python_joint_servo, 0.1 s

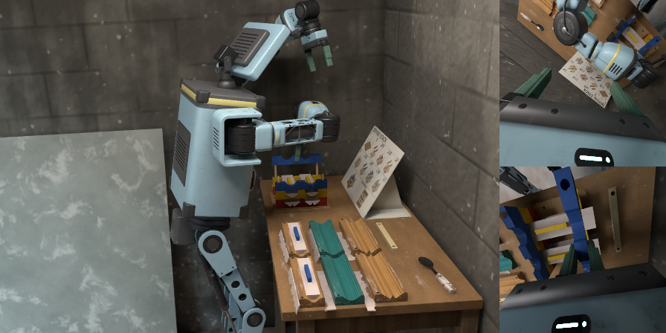R joints 98 -4 -90 85 94 -89 105, 356 112 176, -14 3 -99, 27 96 -1, 20. L joints 142 -1 -74 61 118 -103 83, 383 -81 589, 14 -25 -96, -13 96 -26, 110. Torso joints 501. Base. Camera -462 -1904 877, 27 91 -32, 95 -30 -5
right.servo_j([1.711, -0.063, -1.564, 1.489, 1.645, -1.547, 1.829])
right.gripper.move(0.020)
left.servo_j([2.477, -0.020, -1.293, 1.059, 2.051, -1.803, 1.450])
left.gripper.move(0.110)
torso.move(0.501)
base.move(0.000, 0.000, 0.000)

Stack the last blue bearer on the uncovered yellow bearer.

right.servo_j([1.694, -0.063, -1.576, 1.486, 1.628, -1.533, 1.825])
right.gripper.move(0.000)
